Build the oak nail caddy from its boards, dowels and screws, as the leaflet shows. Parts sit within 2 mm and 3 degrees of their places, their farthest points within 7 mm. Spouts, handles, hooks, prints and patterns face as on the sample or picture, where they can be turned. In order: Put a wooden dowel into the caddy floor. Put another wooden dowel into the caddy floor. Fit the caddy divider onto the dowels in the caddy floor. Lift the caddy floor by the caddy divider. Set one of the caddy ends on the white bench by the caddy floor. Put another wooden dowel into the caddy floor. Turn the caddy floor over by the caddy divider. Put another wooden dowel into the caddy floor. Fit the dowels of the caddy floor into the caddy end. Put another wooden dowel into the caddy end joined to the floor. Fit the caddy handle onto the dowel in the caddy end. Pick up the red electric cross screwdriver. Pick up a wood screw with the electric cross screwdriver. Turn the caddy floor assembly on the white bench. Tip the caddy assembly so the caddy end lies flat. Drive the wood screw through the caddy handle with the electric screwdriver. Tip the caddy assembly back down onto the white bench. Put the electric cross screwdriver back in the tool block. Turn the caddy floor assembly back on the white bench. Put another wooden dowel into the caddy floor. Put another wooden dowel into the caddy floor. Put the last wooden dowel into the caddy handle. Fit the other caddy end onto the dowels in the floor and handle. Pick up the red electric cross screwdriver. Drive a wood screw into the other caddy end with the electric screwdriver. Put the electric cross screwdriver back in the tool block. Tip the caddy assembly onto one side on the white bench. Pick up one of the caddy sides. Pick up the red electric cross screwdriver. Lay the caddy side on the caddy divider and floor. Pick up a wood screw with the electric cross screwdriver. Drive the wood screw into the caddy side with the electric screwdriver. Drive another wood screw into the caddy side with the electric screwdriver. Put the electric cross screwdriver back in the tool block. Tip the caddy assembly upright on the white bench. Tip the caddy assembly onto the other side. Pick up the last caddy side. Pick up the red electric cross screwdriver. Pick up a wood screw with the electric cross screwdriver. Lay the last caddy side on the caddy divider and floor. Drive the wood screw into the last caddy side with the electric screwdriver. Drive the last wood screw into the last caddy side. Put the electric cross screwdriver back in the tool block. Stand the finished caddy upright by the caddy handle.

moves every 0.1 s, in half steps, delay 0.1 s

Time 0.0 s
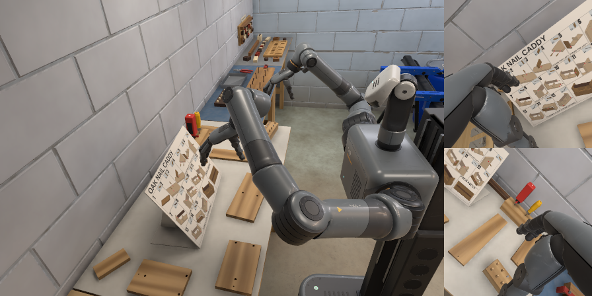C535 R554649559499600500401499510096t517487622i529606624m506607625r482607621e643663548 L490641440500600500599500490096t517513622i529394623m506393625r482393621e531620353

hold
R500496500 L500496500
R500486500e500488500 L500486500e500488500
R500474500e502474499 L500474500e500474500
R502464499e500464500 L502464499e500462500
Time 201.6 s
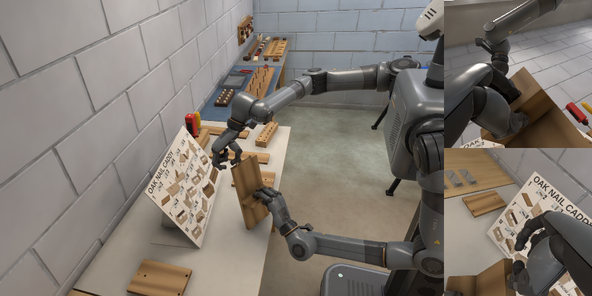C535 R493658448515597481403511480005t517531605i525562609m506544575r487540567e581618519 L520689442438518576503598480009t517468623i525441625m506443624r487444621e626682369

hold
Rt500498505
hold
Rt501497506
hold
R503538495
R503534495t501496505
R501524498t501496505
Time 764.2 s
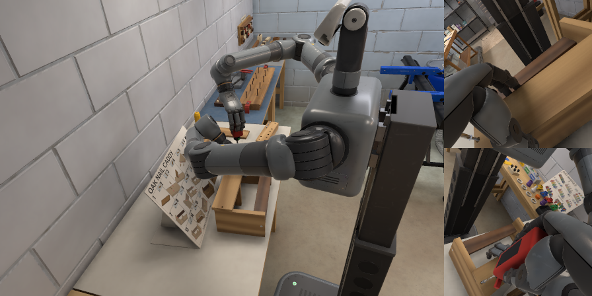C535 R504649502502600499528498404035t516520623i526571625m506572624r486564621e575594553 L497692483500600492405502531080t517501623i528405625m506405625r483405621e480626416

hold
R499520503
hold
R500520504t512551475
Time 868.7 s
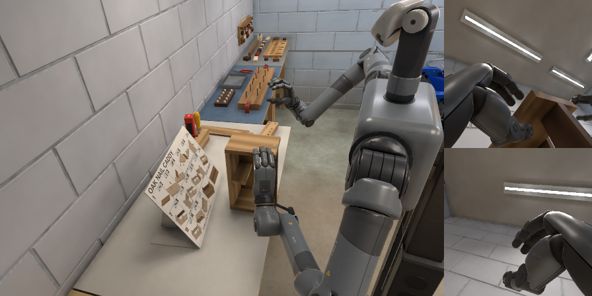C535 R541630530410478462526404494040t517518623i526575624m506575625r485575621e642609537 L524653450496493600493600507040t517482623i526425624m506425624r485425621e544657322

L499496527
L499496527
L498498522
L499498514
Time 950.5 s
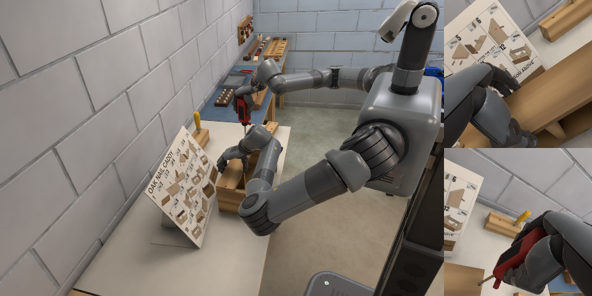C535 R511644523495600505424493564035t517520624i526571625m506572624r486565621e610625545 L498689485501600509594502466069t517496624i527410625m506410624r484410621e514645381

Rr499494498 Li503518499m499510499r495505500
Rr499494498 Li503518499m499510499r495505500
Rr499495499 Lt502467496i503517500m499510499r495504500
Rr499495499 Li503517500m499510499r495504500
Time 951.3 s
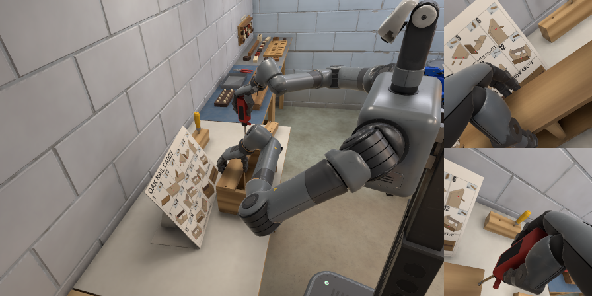C535 R511644523495600505424493564035t517520624i526571625m506571624r486565621e610625545 L498689485501600509594502465069t517496624i527410625m506410624r484410621e514645381

Rr499495499 Li503517500m499510499r495505500
Rr499495499 Li503517500m499510499r495505501
Rr499495499 Li503517500m499510499r495505501
Rr499494498 Li503518499m499510499r495505500
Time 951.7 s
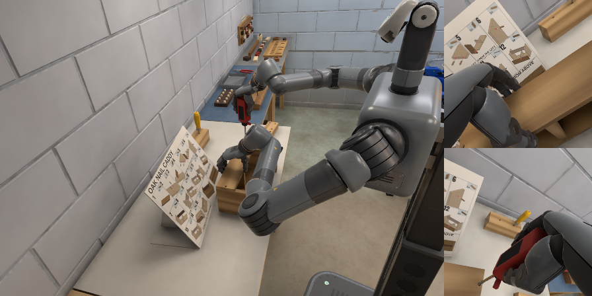C535 R511644523495600505424493564035t517520624i526571625m506571624r486565621e610625545 L498689485501600509594502465069t517496624i527410625m506410624r484410621e513645381

Rr499494498 L498502501t501480499i501511500m500506500r498502500
R501510502r499494498 Lt500497500i500502500m500501500r499500500
R502510503r499495499 Lt500501500i500499500m500499500r500499500
R502512503r499495499 Lt500501500i500498500m500498500r500498500
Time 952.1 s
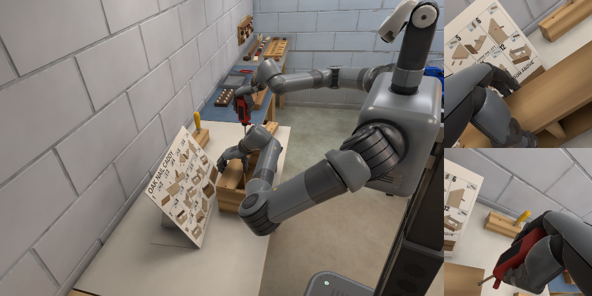C535 R511644523495600505424493564035t517520624i526571625m506571624r486565621e610626545 L498689485501600509594502465071t517497624i528410624m506410624r484410621e513645381

R502512503498500501500r499495499 L501502502t500501500i500498500m500498500r500498500
R502514503r499494498 Lt500501500i500497500m500497500r500497500
Rr499494498 Lt500503500i500496500m500496500r500496500
R501516502r499494499 Lm500497500
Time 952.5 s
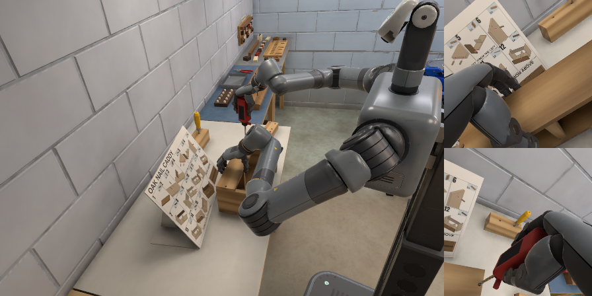C535 R511644524494600504423493564035t517520624i526571625m506571624r486565621e611626545 L498689485501600509594502465076t517499624i528407624m506407624r483407621e514645381

Rr499495499 Li500499500m500499500
Rr499495499
R499518503r499494498
Rt507552475r499494498
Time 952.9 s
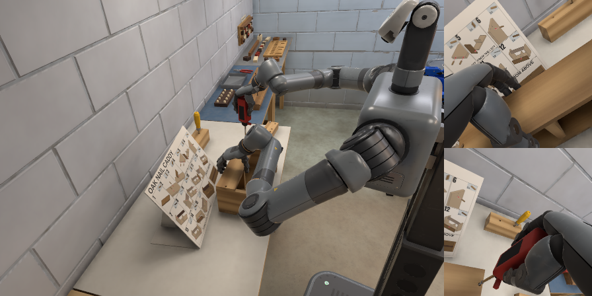C535 R511645523494600504423493564035t517520624i526571625m506572624r486565621e611626545 L498689485501600509594502465080t517502623i528405625m506405624r483405621e514645381

R499520503r499494498
Rr499495499
Rr499495499
R499520503r499495499
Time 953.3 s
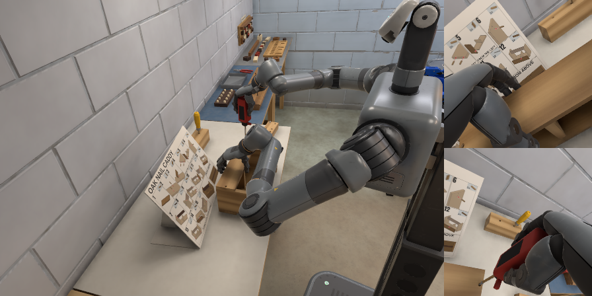C535 R511645523494600504423493564035t516520624i526571625m506572624r486565621e611626545 L498689485501600509594502465080t517502623i528405625m506405624r483404621e514645381

R501522502r499494498
Rt509552475r499494498
R500522504r499494498
R500522504r499494499
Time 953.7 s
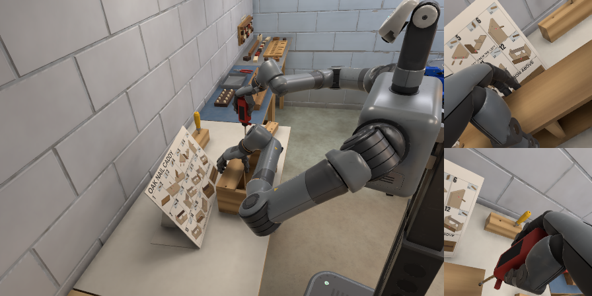C535 R511645523494600504423492564035t515520624i526571625m506572624r486566621e611626545 L498689485501600509594502465080t517502623i528405624m506405624r483404621e514645381

R500524504t510552474r499494499
Rr499494498
R499524503r499494498
R499526503r499494498 L497502502
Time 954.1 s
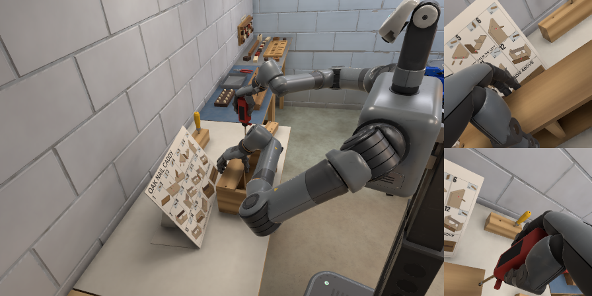C535 R511645523494600504423492564035t515520624i526571625m506572624r486566621e612626545 L498689485501600509594502465080t517502623i528405624m506405624r483404621e514645381

Rr499495499
Rt508552475i497468488m500481494r501492498
R500526504
R500526504
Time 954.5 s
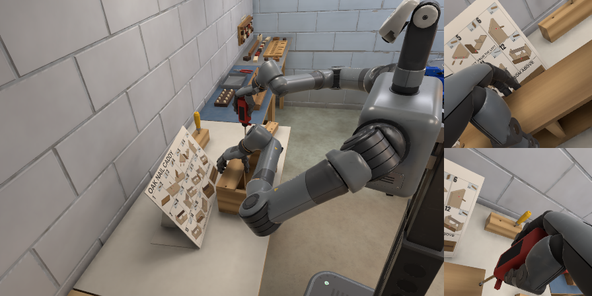C535 R511646523494600505423492564035t514520623i526570625m506572625r486566621e612626545 L498689485501600509594502465080t517502623i528405625m506405624r483404621e514645381

hold
R500526504
hold
hold
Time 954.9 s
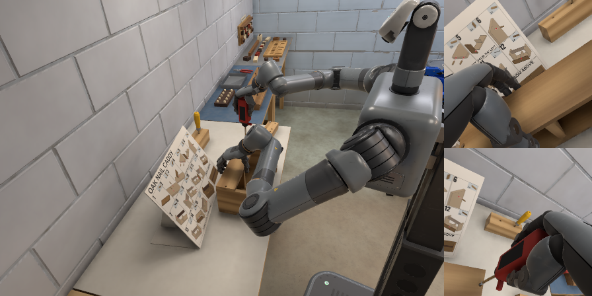C535 R511646523493600505423492563035t511520623i526569625m506573625r486566622e612627545 L498689485501600509594502465080t517502623i528405625m506405624r483404621e514645381

R501526502
hold
L496504505
R500524504 L494504506
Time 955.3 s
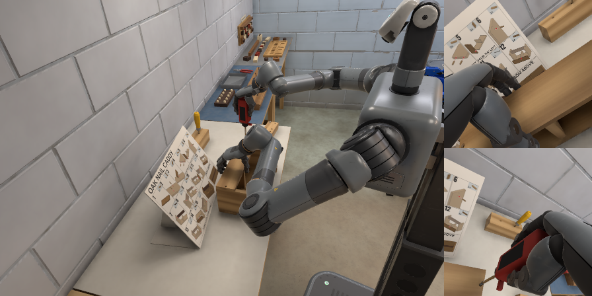C535 R511646523493600505423492563035t511520623i526569625m506573625r486566622e612627545 L498689485501600509594502465080t517502623i528405624m506405624r483404621e514645381

hold
hold
hold
hold
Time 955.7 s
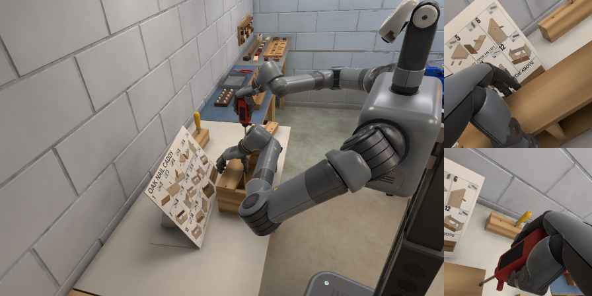C535 R511646523493600505423492563034t511520623i526569625m506573625r486566622e612627545 L498689485501600509594502465080t517502624i528405625m506405624r483404621e514645381

hold
hold
Rt514552475m500480493r501490497
hold
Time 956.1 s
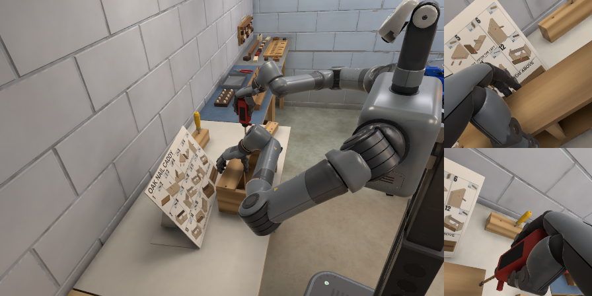C535 R511646523493600505423492563034t511520623i526569625m506573625r486566622e612627545 L498689485501600509594502465080t517502623i528405625m506405624r483404621e514645381

hold
hold
hold
hold
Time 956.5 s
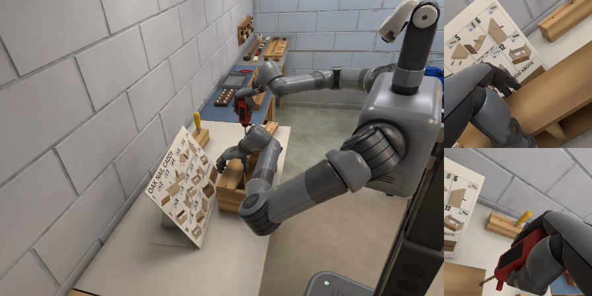C535 R511646523494600505423492563035t512519623i526569625m506572625r486566622e612627545 L498689485501600509594502465080t517502624i528405625m506405624r483404621e514645381

hold
hold
hold
hold
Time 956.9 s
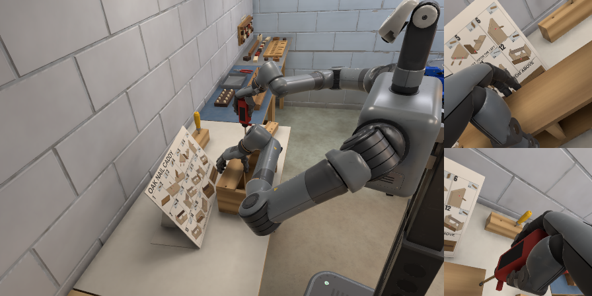C535 R511646523494600505423492563035t512519623i526569625m506572625r486566622e612627545 L498689485501600509594502465080t517502623i528405624m506405624r483404621e514645381

hold
hold
hold
hold
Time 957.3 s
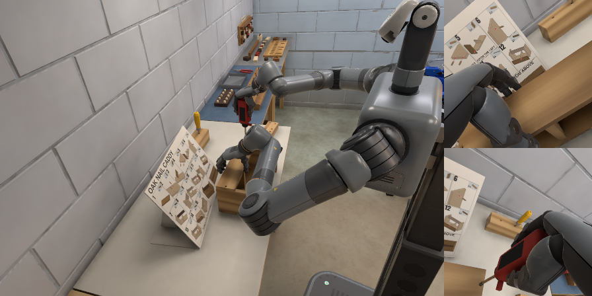C535 R511646523494600504423492563035t512519623i526569625m506572625r486566622e612627545 L498689485501600509594502465080t517502623i528405624m506405624r483404621e514645381

hold
hold
hold
Rt514552474
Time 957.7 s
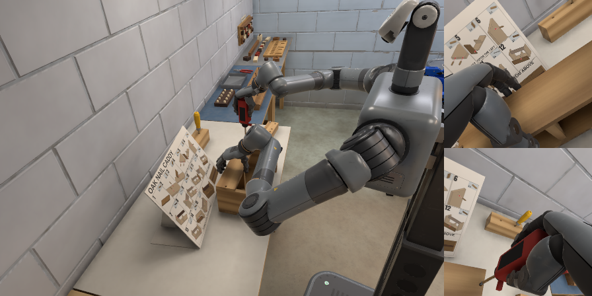C535 R511647523494600504423492563035t512519623i526569625m506572625r486566622e612627545 L498689485501600509594502465080t517502623i528405625m506405624r483404621e514645381

hold
hold
hold
hold
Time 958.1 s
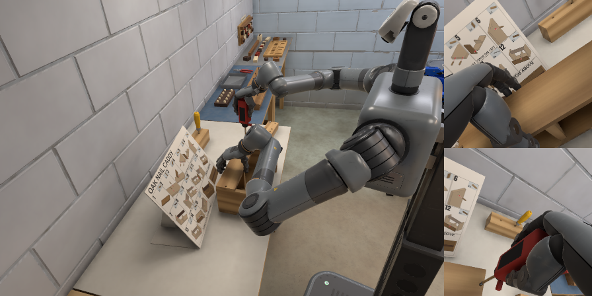C535 R511647523494600504423492563035t513519623i526569625m506572625r486565621e612627545 L498689485501600509594502465080t517502623i528405625m506405624r483404621e514645381

hold
hold
hold
hold
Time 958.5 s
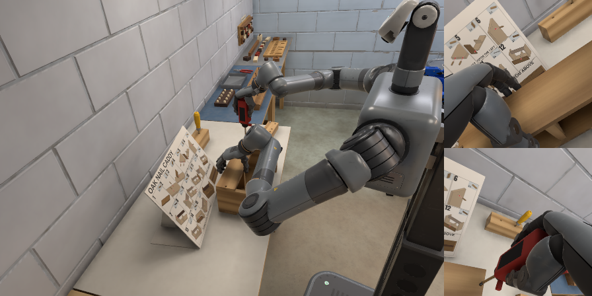C535 R511647523494600504423492563035t513519623i526569625m506572625r486565621e612627545 L498689485501600509594502465080t517502623i528405625m506405624r483404621e514645381

hold
hold
hold
hold
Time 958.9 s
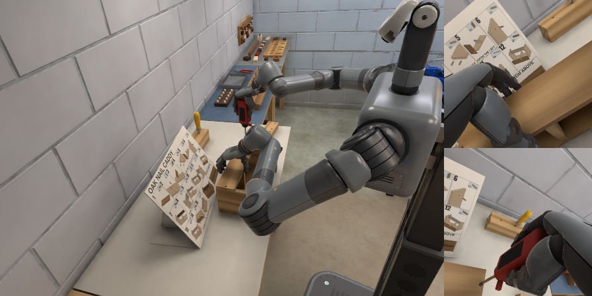C535 R511647523494600504423492563035t513519623i526569625m506572625r486565621e612627545 L498689485501600509594502465080t517502623i528405625m506405624r483404621e514645381

hold
hold
hold
hold
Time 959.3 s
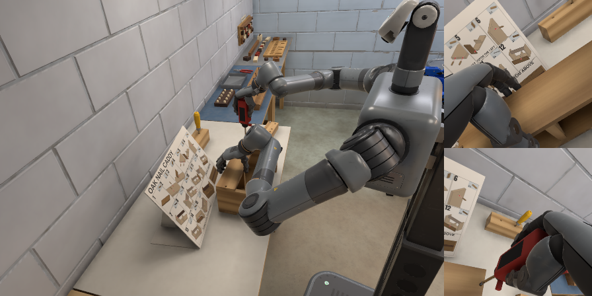C535 R511647523494600504423492563035t513519623i526569625m506572625r486565621e612627545 L498689485501600509594502465080t517502623i528405625m506405624r483404621e514645381

hold
hold
hold
hold
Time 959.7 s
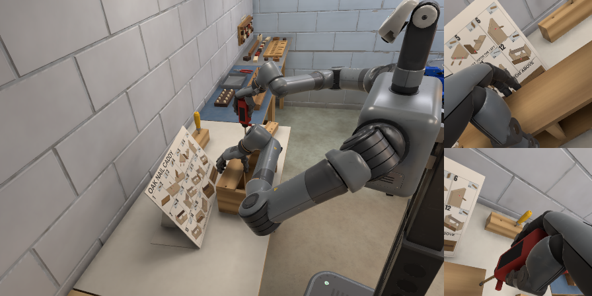C535 R511647523494600504423492563035t513519623i526569625m506572625r486565621e612627545 L498689485501600509594502465080t517502623i528405624m506405624r483404621e514645381

hold
hold
hold
hold
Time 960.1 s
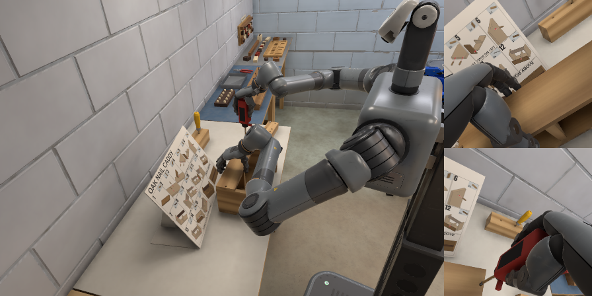C535 R511647523494600504423492563035t513519623i526569625m506572625r486565621e612627545 L498689485501600509594502465080t517502624i528405625m506405624r483404621e514645381

hold
hold
hold
hold
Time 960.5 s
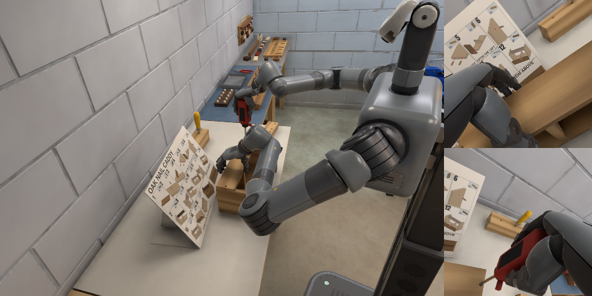C535 R511647523494600504423492563035t514519623i526569625m506572625r486564621e612627545 L498689485501600509594502465080t517502624i528405625m506405624r483404621e514645381

hold
Rt511552475
hold
hold
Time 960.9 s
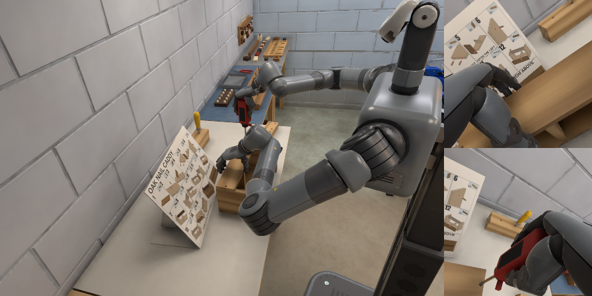C535 R511647523494600504423492563035t513519623i526569625m506572625r486564621e612627545 L498689485501600509594502465080t517502623i528405625m506405624r483404621e514645381

hold
hold
hold
hold
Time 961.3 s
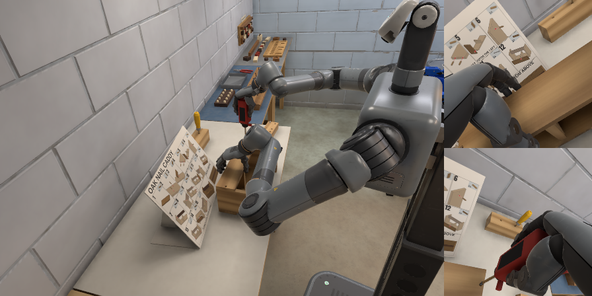C535 R511647523494600504423492563035t512519623i526569625m506572625r486565621e612627545 L497690485501600509594502465080t517502624i528405625m506405624r483404621e514645381

Lt500499500i500501500m500501500r500505500
Lt500491501i500506501m500503501
Lt500497500i500503500r500502500
Lt500493500i500504500r500504500
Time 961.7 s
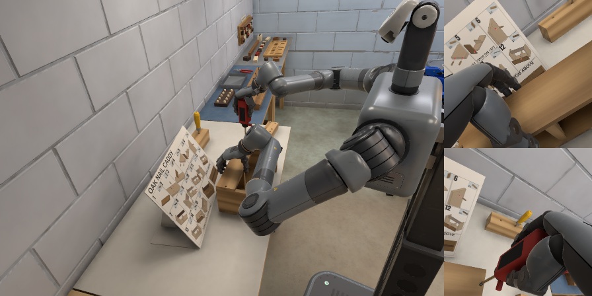C535 R511647523494600504423492563035t512519623i526569625m506572625r486565621e612627545 L498690485501600509594502465075t517498624i528408625m506407625r483409621e514645381

Lt501483500i499509500m500505499
Lt501471498i499516500m500508499
Lt501477500i499513501m500506500r500504500
Lt501482500i499511501m500506500r500503500
Lt501488500i499508500m500505500r500502500
Lt501490500i500507500m500504500
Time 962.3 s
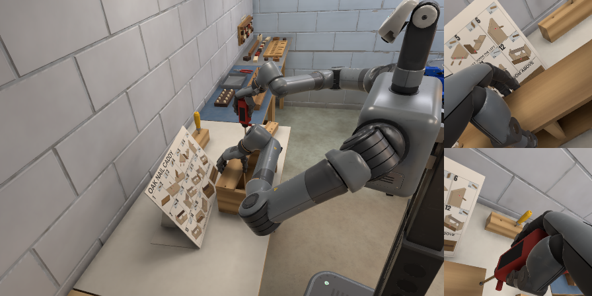C535 R511647523494600504423492563035t512519623i526569625m506572625r486565621e612627545 L497690485501600509594502465071t517497624i528410625m506409625r483409621e514645381

hold
Lt500491500i500506500m500503500
Lt500493500i500505500m500502500
Lt500494500i500504500
Lt500495500i500503500m500501500
Lt500496500i500502500r500501500
Lt500497500
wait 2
Lt501497501i500501501
Lm500500499
Li500501500
Lt500495500i500502500
Lt500490500i500505500m500502500
hold
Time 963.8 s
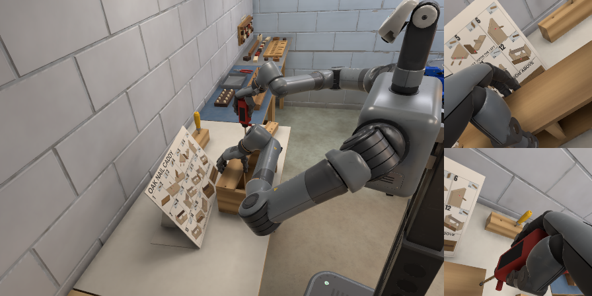C535 R511647523494600504423492563035t512519623i526569625m506572625r486565621e612627545 L498690485501600509594502465073t517498623i528409625m506409624r483409621e514645381

Lt500497500i500502500m500501500
L498500501t500502500i500499500m500499500r500499500
Lt500503500i500498500m500498500
Lt500503500i500497500m500497500r500498500
Lt500503500i500497500m500497500r500497500
Lt500507500i501493500m500492500r499491500
Lt500509499i501493500m500490500r499490500
Li501494500r499491500
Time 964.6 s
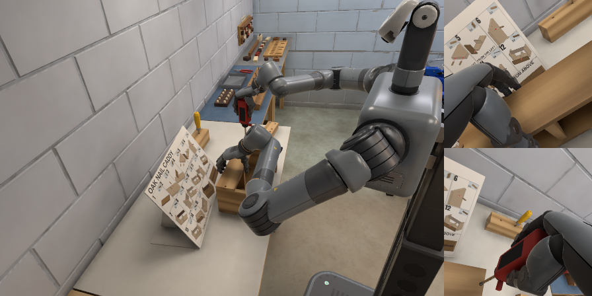C535 R511647523494600504423492563035t512519623i526569625m506572625r486565621e612627545 L498689485501600509594502465086t516505624i528403625m506402624r483403621e514645381

Li500496500
hold
hold
hold
